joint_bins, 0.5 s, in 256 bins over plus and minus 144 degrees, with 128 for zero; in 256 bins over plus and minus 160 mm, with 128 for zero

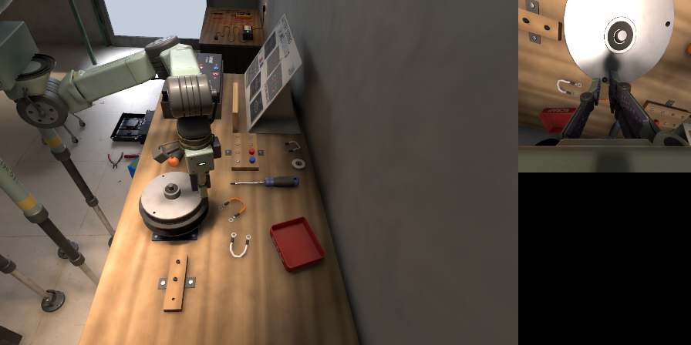R joints -8 107 76 90 73 103 86, 630 -329 120, 0 0 -100, -15 99 0, 14. Torso joints 595. Camera 649 -766 636, 18 66 -73, 98 -19 7

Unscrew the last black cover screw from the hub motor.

129 126 127 128 130 130 183 29 128
